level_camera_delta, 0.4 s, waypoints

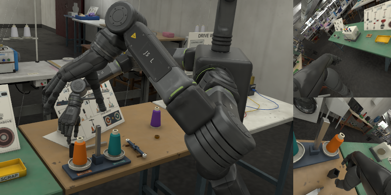R -276 620 1214, 0 100 1, -20 1 -98, 33, tips 14 14 124, 15 80 125, 6 44 74, -10 40 66, -22 40 59. L -142 259 666, 1 100 1, 99 -1 15, 96, tips 15 12 123, 21 -106 124, 4 -106 125, -13 -107 122, -28 -104 102. Base. Camera 711, 2 32 95, 100 -7 0

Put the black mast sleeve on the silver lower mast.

R503514502499500500494t501503501i501497500m500500499r500500500l500500500 L500500500 B500500500
